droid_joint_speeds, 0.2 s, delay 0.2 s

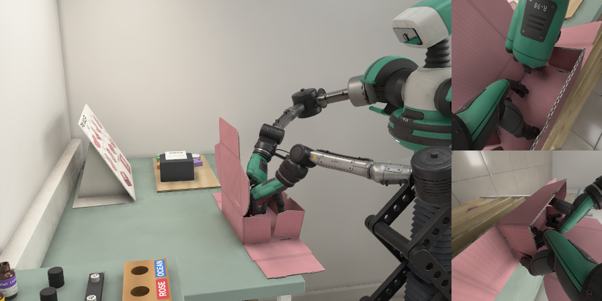R joints 72 49 -84 102 58 -41 -48, 569 -118 901, 67 -19 -72, 1 97 -25, 0, tips 16 43 123, 22 57 125, 6 54 123, -10 43 56, -22 42 51. L joints 68 30 -80 95 42 -59 42, 532 1 876, 2 1 -100, -88 48 -1, 77, tips 13 1 124, 24 -92 126, 7 -90 125, -10 -40 65, -21 -39 59. Torso joints 286. Base. Camera 897 1092 1377, -22 -94 -25, -97 23 -1

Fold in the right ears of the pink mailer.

[0.00, 0.01, 0.00, 0.03, -0.02, 0.00, 0.02, 1.00, 0.000, 0.000, 0.000, 0.000, 0.000, 0.000, 0.000, 0.000, 0.000, 0.000, 0.000, 0.000, 0.000, 0.000, 0.000, 0.23, 0.20, 0.25, 0.35, 0.35, -0.22, -0.25, 0.17, 0.000, 0.008, -0.001, 0.000, -0.005, 0.000, -0.004, -0.005, -0.002, 0.000, 0.000, 0.005, -0.002, 0.000, 0.005, 0.002, 0.000, 0.000, 0.00]
